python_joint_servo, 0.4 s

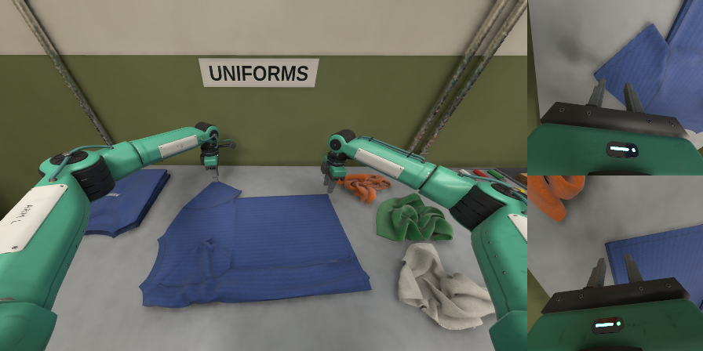R joints 78 40 -80 81 82 -93 -53, 673 -270 871, -4 0 -100, -100 -5 4, 36. L joints 88 26 -96 62 -86 85 -46, 742 215 868, -5 0 -100, -99 -16 5, 35. Torso joints 581. Base. Head 0 40. Camera 142 0 1381, 76 0 -65, 0 -100 0
right.servo_j([1.362, 0.703, -1.389, 1.419, 1.435, -1.619, -0.925])
right.gripper.move(0.036)
left.servo_j([1.536, 0.462, -1.682, 1.076, -1.507, 1.482, -0.799])
left.gripper.move(0.035)
torso.move(0.581)
base.move(0.000, 0.000, 0.000)
head.move(0.001, 0.697)

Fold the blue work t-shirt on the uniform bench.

right.servo_j([1.363, 0.683, -1.391, 1.382, 1.437, -1.626, -0.940])
left.servo_j([1.526, 0.401, -1.675, 0.903, -1.497, 1.491, -0.811])
